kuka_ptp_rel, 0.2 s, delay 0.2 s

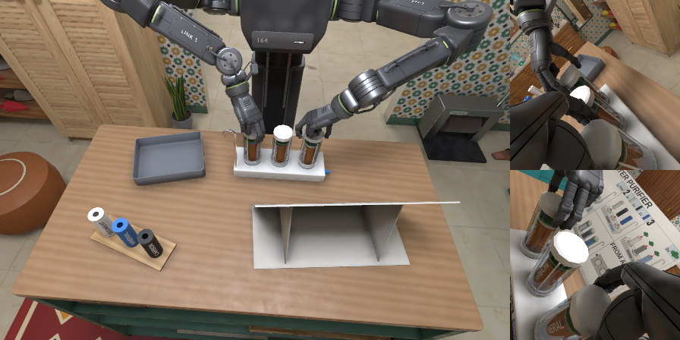R joints 120 39 -131 132 54 -40 72, 426 -75 166, -2 -1 -100, 79 61 -2, 62, tips 12 2 104, 20 76 106, 5 77 105, -8 34 55, -18 33 50. L joints 104 51 -114 115 117 -45 -42, 427 103 167, 0 2 -100, 2 100 2, 62, tips 13 -2 105, 20 -77 105, 5 -76 105, -8 -33 55, -18 -32 50. Torso joints 740. Base. Camera 1016 -37 775, -59 -3 -80, -7 100 2

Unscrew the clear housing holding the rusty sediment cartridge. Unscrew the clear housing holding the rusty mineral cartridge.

R: PTP_REL {A1 0.82, A2 -8.44, A3 0.58, A4 -2.97, A5 8.79, A6 -10.34, A7 19.25}
R: GRIP(61.6)
L: PTP_REL {A1 -0.01, A2 -6.68, A3 -0.74, A4 -7.02, A5 3.41, A6 -11.99, A7 -17.93}
L: GRIP(61.6)
SET_torso({t1 0.9})
